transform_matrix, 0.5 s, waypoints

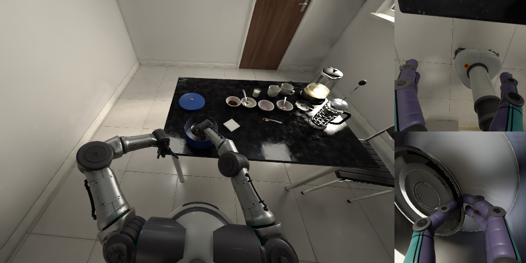R 502 11 51, 36 8 -93, -91 -19 -37, 4, tips 0 -8 96, 8 7 97, -8 7 98. L 348 182 65, 0 0 -100, 0 -100 0, 83, tips 0 50 96, 8 -49 97, -8 -49 97. Camera 54 6 694, 60 5 -80, 8 -100 0
right matrix: 0.206 -0.909 0.362 0.502 -0.979 -0.192 0.076 0.011 0.001 -0.370 -0.929 0.051; gripper: 0.004; thumb: 0.000 -0.008 0.096; index: 0.008 0.007 0.097; middle: -0.008 0.007 0.098
left matrix: 1.000 0.001 0.000 0.348 0.001 -1.000 0.000 0.182 0.000 0.000 -1.000 0.065; gripper: 0.083; thumb: 0.000 0.050 0.096; index: 0.008 -0.049 0.097; middle: -0.008 -0.049 0.097

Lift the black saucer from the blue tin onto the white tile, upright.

right matrix: 0.206 -0.909 0.362 0.502 -0.979 -0.192 0.075 0.011 0.001 -0.370 -0.929 0.049; gripper: 0.000; thumb: 0.000 0.015 0.080; index: 0.008 -0.013 0.085; middle: -0.008 -0.014 0.085
